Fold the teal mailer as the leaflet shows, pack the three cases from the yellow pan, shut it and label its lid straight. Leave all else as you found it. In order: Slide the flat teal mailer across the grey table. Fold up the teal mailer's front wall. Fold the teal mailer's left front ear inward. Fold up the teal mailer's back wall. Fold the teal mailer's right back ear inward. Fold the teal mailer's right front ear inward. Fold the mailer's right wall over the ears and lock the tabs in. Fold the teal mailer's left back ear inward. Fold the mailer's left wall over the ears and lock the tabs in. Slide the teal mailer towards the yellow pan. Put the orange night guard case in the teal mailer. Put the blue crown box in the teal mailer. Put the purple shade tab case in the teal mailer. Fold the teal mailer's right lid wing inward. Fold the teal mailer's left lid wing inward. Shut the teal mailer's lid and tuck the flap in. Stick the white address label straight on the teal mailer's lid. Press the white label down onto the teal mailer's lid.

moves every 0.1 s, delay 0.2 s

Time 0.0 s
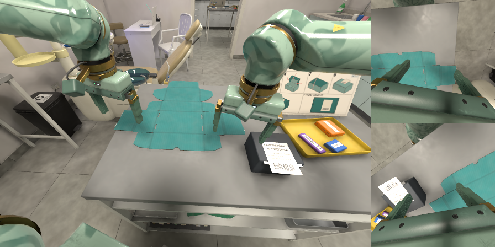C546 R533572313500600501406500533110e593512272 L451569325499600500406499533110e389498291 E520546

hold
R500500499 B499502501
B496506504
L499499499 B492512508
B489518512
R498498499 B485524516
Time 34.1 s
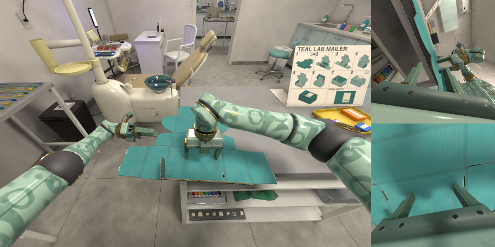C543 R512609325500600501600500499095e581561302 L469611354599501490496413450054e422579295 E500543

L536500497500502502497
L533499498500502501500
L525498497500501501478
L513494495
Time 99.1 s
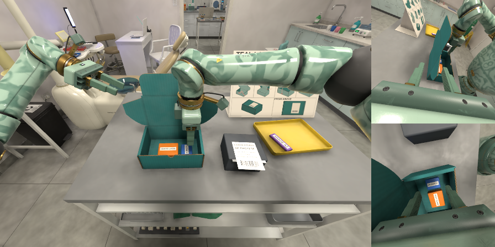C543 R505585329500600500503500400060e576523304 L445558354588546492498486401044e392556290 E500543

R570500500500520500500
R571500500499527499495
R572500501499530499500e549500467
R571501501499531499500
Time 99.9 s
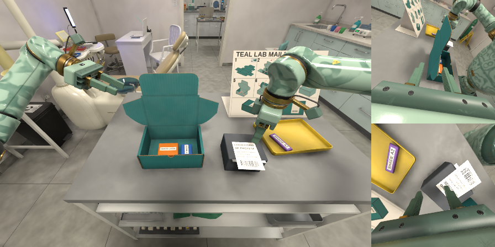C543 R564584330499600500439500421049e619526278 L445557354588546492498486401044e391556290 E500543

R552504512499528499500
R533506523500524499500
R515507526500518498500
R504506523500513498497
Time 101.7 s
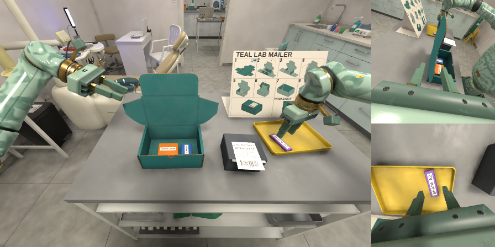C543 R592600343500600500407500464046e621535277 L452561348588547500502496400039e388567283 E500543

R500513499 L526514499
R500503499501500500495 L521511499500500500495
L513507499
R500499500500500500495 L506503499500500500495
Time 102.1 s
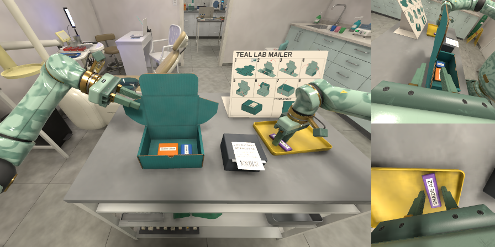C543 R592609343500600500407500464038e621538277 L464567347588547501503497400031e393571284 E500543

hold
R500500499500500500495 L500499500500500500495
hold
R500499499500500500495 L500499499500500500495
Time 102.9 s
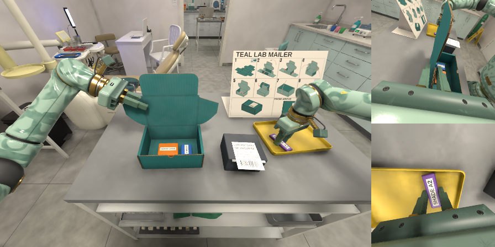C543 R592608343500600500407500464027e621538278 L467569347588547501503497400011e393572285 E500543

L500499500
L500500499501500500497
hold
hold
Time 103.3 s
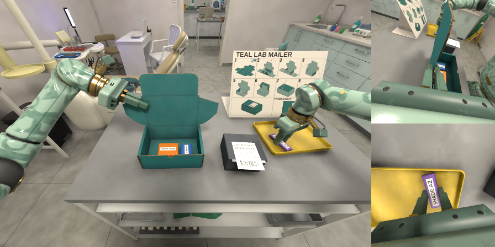C543 R592608343500600500407500464027e621538278 L467568347588547501503497400002e393572285 E500543

R500500499
hold
L500500500499500500500
L500500501498500500500
L500500501497500500500
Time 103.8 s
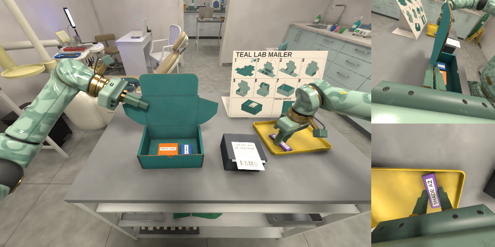C543 R592608343500600500407500464027e621538278 L467568347588547502503498400003e393572285 E500543

L500500501
hold
hold
R499485500
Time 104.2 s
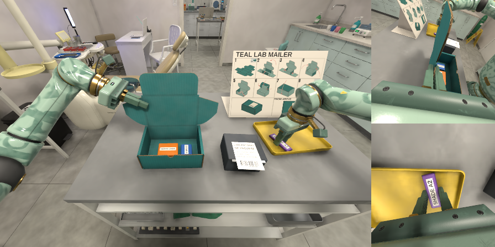C543 R592608343500600500407500464027e621538278 L467569348588547500503495400003e394572285 E500543

R496469500500497500500
R484455498500488500500
R470451495500478500500
R453460492500471500500
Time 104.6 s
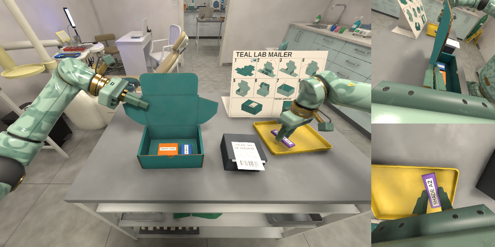C543 R589597342500600500410500457027e621533277 L467569348588547501503495400003e394572285 E500543

R440475489499468500500e481481518
R433488488499467500500e476486523
R431496487500468501500e473492525
R429500486500468501500e468494527
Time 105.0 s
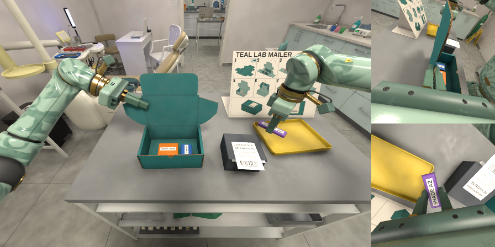C543 R565585338501600500439501421027e614525284 L467569348588547501503495400003e394572285 E500543

R429500486500468501500
R430500487500469501500
R431500488500472501500
R433500492500480501500
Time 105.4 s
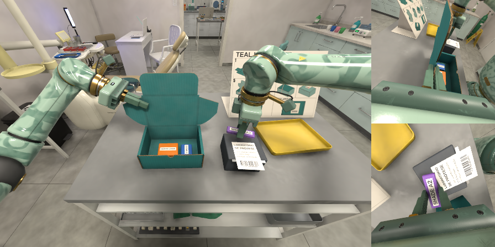C543 R535585332501600500482500402027e598523296 L467569348588547501503495400003e394572285 E500543

R435500495500488501500
R435500497500494501500
R436500499
R440500500
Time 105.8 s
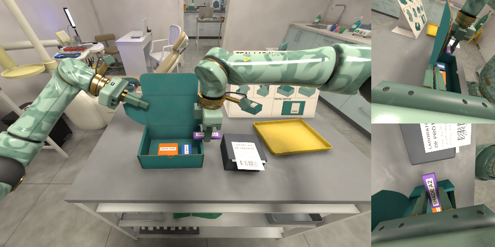C543 R507585329501600500503500400027e575523304 L467569348588547501503495400003e394572285 E500543

R446501501
R459503503
R471506506
R484515505 L500500499500500500500
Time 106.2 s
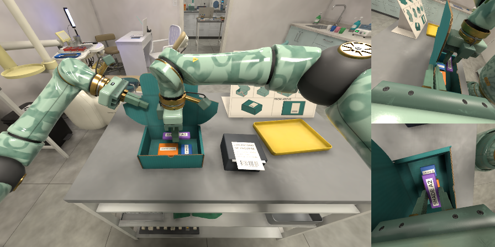C543 R485586329501600499504499400027e554525306 L467569348588547501503495400003e394572285 E500543

R493525503
R498530501
R500532500
R500526499
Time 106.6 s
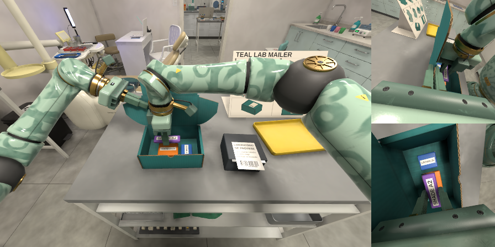C543 R480595330500600500503500400027e548531307 L467569347588547501503495400003e394572285 E500543

R500517500501500500510
R500508500501500500509
hold
hold
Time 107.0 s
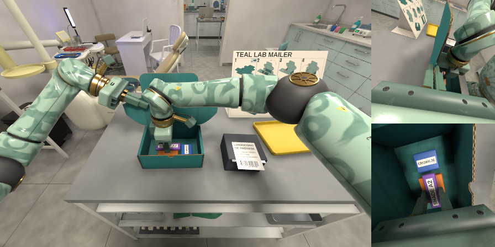C543 R480603330500600500503500400036e548536307 L467569347588547501503495400003e394572285 E500543

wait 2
R500497499
R500484500
R500470500
R501463499
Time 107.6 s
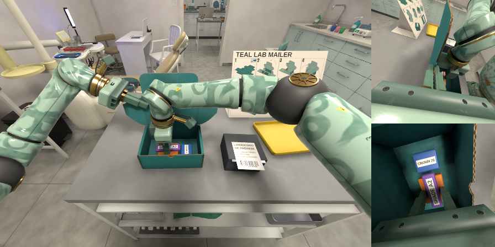C543 R480601330500600501503501400036e548534307 L467569347588547501503495400003e394572285 E500543

R503464499
R513475496499499500500
R523484494499497501500
R525490495499487504500 L500500500
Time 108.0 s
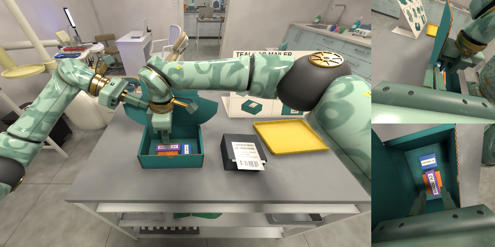C543 R483587330500600500504500400036e552526306 L467569348588547501503495400003e394572285 E500543

R521493496499477506497
R519493498498468508500
R519492499498462510497
R520492498499460511500
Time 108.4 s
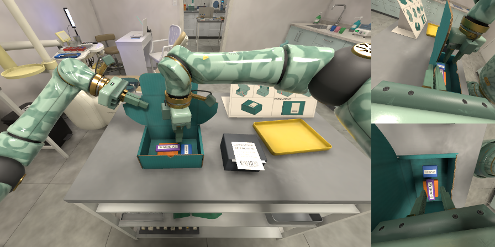C543 R493583328492600497535500406033e566524306 L467569348588547501503495400003e394572285 E500543

R521492498500460512500
R520492499503461514500
R519492499506461515496
R520492499508462516500
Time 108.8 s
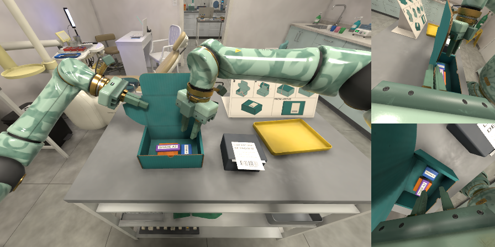C543 R501580328478597489581512442031e580527304 L467569348588547500503495400003e394572285 E500543

R520491499509462517500
R520490501511463517500
R517489503514464517496
R515487507517466517500
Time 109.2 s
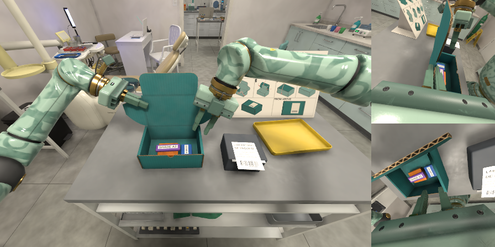C543 R510576328462591485592538496027e594530299 L466569348588547501503495400003e394572285 E500543

R514485510520467518500
R513485512521468518500
R513484512523468518496
R513484512525470517500
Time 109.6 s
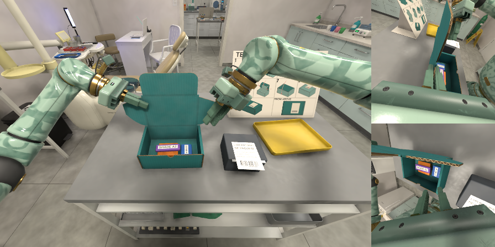C543 R516570332446583486568553551023e602534295 L466569348588547501503495400003e394572285 E500543

R513484512527473516500
R512485512529476515500
R511486511528478514500
R510488509524481512500
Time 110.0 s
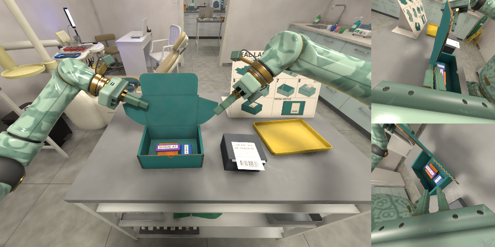C543 R522563337431572492527536590019e609539290 L466569348588547501503495400003e394572285 E500543

R508490507519485510497
R506492505514489507500
R504494503510493504500
R502497501505496502500
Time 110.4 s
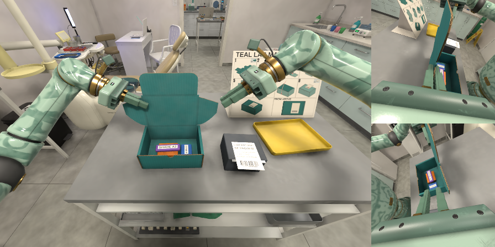C543 R526559341422563494500510600016e611542288 L466569348588547501503495400003e394572285 E500543

R500499500
hold
hold
hold
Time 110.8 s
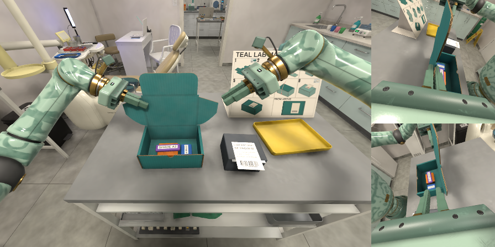C543 R526558341422562494497505600016e612542288 L466569348588547501503495400003e394572285 E500543

hold
R498500511
R496501524
R495502532
R495501533
R495501529
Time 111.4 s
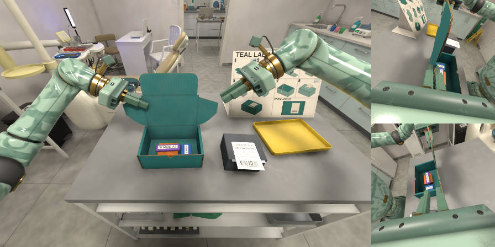C543 R525558348421562494496506600016e605541293 L466569348588547501503495400003e394572285 E500543

R495502524
R495508513
R493516503
R492523498
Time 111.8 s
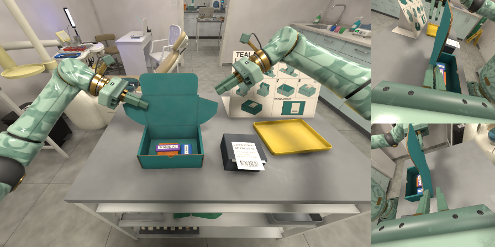C543 R523559360421562494496506600016e596540299 L466569348588547501503495400003e394572285 E500543

R491524497
R492521497
R494516496500500500504
R496508488
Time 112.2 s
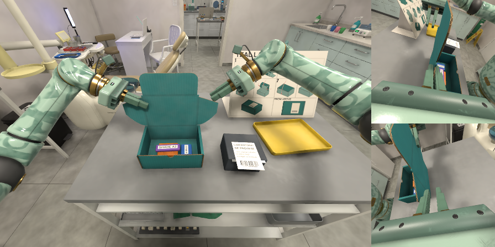C543 R519569359421562494497506600016e596546299 L466569348588547501503495400003e394572285 E500543

R497501480500500500523e516501490
R495498475
R489497475500500500514
R481498480
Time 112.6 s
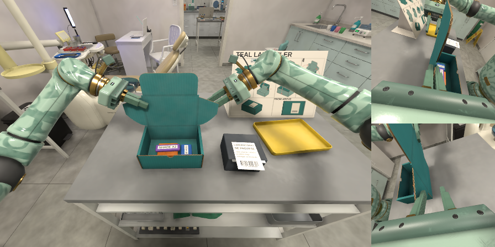C543 R518572355422562494497505600040e599547297 L466569347588547500503495400003e394572285 E500543

R475498486
R470499492
R470499497500500501483
R471500501
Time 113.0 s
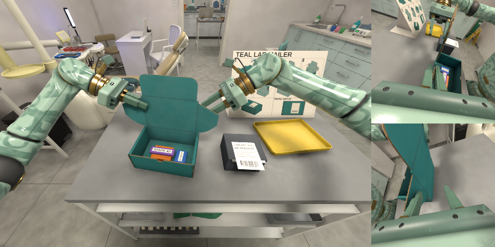C543 R510572346422562494497505600054e600548296 L466569347588547499501495400006e394571286 E500543

R474500505500500500464
R482500506
R490500504
R497500502
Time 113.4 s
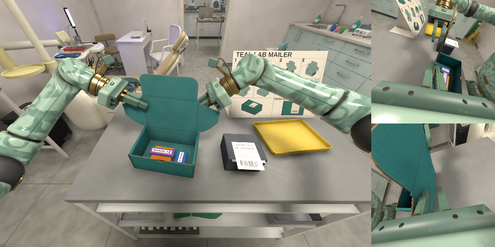C543 R499572347422562494497505600015e593548300 L466569347588547499502495400005e394571286 E500543

hold
hold
R499499500500500500485
hold
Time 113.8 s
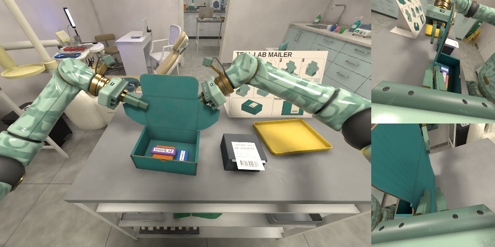C543 R497572348422562494497505600016e592548300 L466569347588547499502495400004e394572285 E500543

hold
R500500499
hold
hold
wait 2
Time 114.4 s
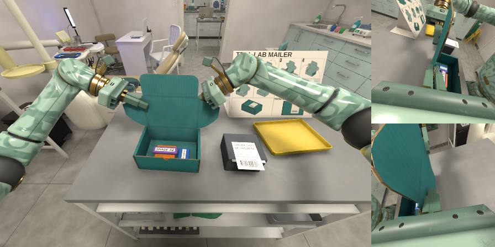C543 R497572348422562494497505600000e592548301 L466569347588547499502495400003e394572285 E500543

R507501506500500500510
R516501513500500500508
R523500514
R528499511500500500507
R535500508
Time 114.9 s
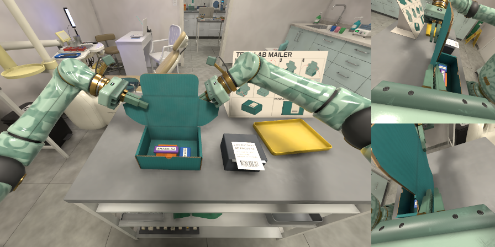C543 R503572353422562494497506600006e592548300 L466569348589546500503495400003e394572285 E500543

R541500506500500500504
R537500504
R528499501500500500504
R515499494
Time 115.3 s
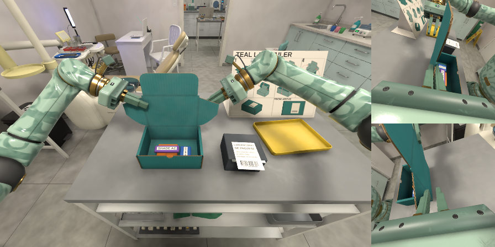C543 R518572356421561494497506600016e599547297 L466569348589546500503495400003e394572285 E500543

R505499486500500500518
R497499481
R494498481500500500514
R491498484
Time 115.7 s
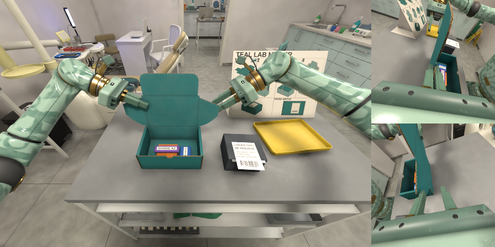C543 R522572351421561494497505600038e604548293 L466569347588547500503495400003e394572285 E500543

R490498488
R493499493
hold
hold
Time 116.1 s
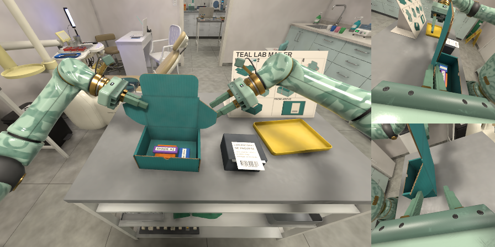C543 R519572346422562494497505600052e606548292 L466569347588547500502495400003e394572285 E500543

R499499499
R498499498500501500509
R491499494500504500500
R484500490500506500505
R477499492
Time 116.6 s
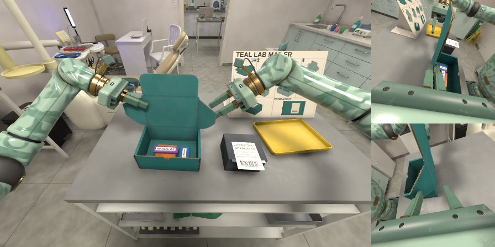C543 R518572346422562495498505600060e607548291 L466569347588547499502495400003e394571285 E500543

R474500497500501500494
R473500502500499500500
R474500505500498501482
R475499508500497501500
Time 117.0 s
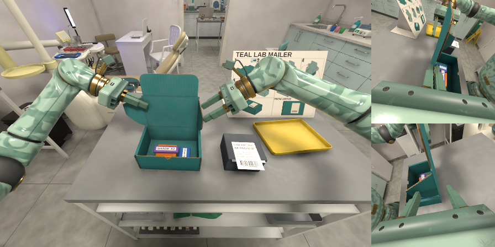C543 R509572343422562498502505600059e602549294 L466569348588547500503495400003e394572285 E500543

R477500510500497500475
R484500509
R492500506501499500497
hold
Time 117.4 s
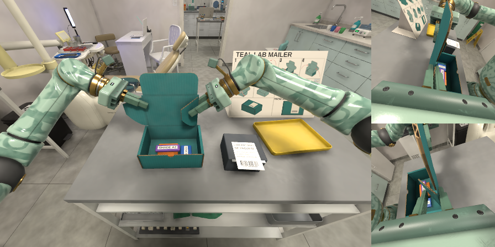C543 R498572347421562494498506600016e593549300 L466569348588547501504495400003e394572285 E500543

R499499501
R500499500500500500486
R500500500
hold
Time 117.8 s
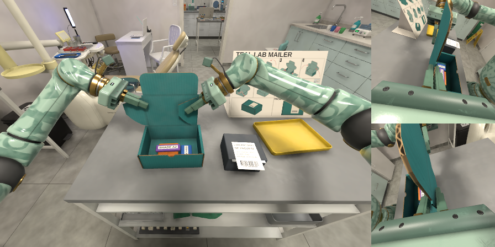C543 R497572348421562494497505600009e592549300 L466569348588547501504495400003e394572285 E500543

hold
hold
hold
L501499499500500500517
hold
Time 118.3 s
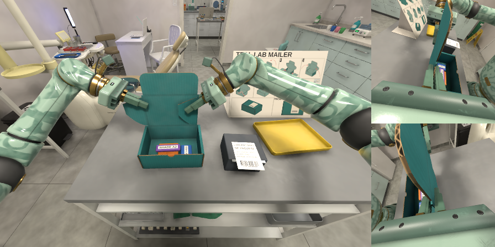C543 R497572348421562493495505600008e591549301 L466569348588547501504495400003e394572285 E500543

L500500499
hold
hold
hold
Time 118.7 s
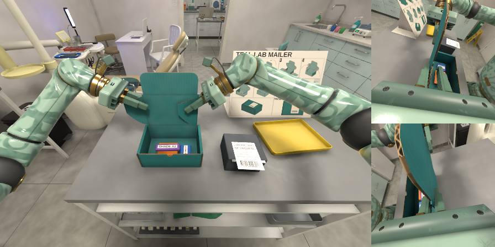C543 R497572348421561494497505600008e591549301 L467569348588547501504495400020e394572285 E500543

L495496499
L485491499
L474485500
L467481500
L467481500
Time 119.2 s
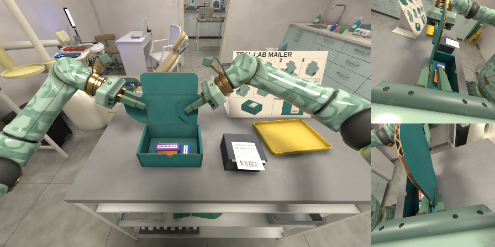C543 R497572348421561494497505600008e592549300 L462566347588547501504495400020e391569284 E500543

L474486500
L482492505500500503497
L488497515500500508500
L491501521499501511497
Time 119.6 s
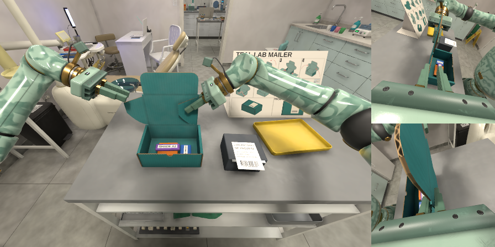C543 R497572348421561494497505600008e592549301 L449560348588547501504495400020e387563283 E500543

L492501522499501511500
L494505515500500509500
L499512505
L502520498
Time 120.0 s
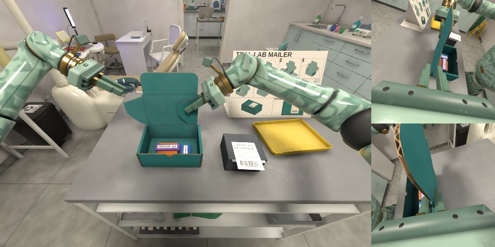C543 R497572348421561494497505600008e591549300 L445560356580560499503494400016e391553290 E500543

L503524496e499519495
L503523497
L504519498
L503512492500500500503
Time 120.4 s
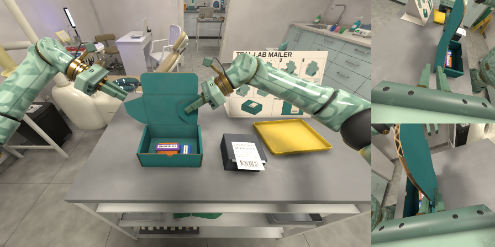C543 R497572348421561494497505600008e592549301 L446569356579561499504495400016e391559288 E500543

L502504483
L503499477500500500526
L508498476
L514499479500500500519
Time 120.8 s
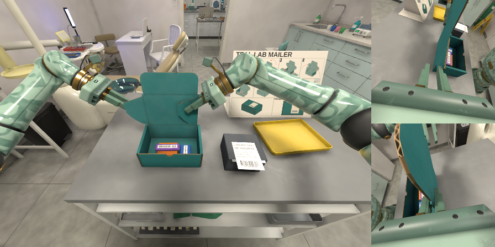C543 R497572348421561494496505600008e591549301 L447573351579561500504495400033e387563284 E500543

L521499484
L526499490
L528499496
L528500500500501500494
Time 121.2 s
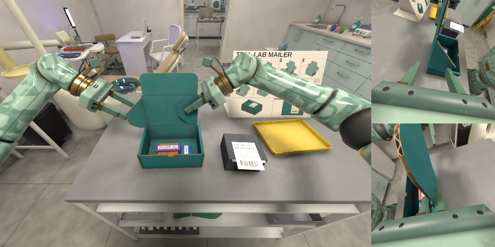C543 R497572348421561493496505600008e592549301 L454573344579561501504495400063e387567282 E500543

L527500503
L526500506500500500474
L523500509
L518500509500500500479
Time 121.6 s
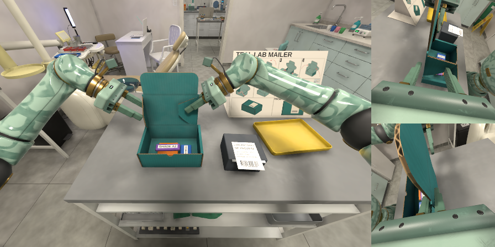C543 R497572348421561494497505600008e592549300 L466573344579562500503495400043e393568286 E500543

L509500505
L504500501
L501500500500499500497
L500500500500499500492
